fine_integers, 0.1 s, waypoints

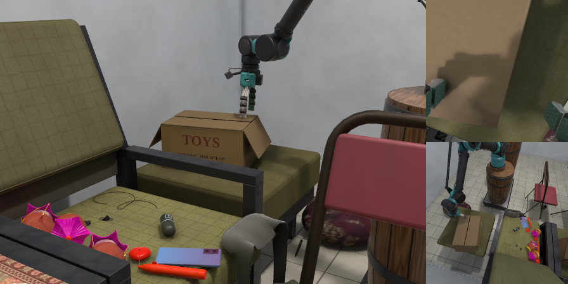R 940 -262 170, 5 1 -100, 24 -97 1, 116. Camera 146 1265 580, 50 -81 -29, -85 -53 -1
94018,-26155,16968,31165,3831,858,11600

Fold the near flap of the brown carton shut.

93967,-26200,16448,31189,3633,588,11600
